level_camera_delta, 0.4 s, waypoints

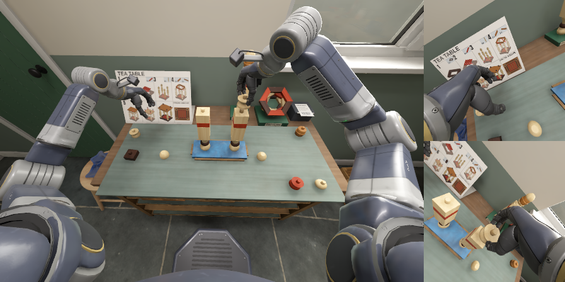R 117 294 432, 1 100 0, -23 0 97, 42, tips 14 17 124, 23 74 125, 6 74 125, -10 43 56, -22 42 51. L -288 412 510, 22 97 -1, -3 -1 -100, 64, tips 15 -7 124, 24 -86 125, 7 -86 125, -10 -40 66, -21 -40 59. Base. Camera 636, 0 78 62, 100 0 0

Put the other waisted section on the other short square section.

R496502499500500501485t502526494i499486497m500488497r500500500l501500500 L422561516501500514501t500500500i500500500m500500500r500500499l500500500 B500500500
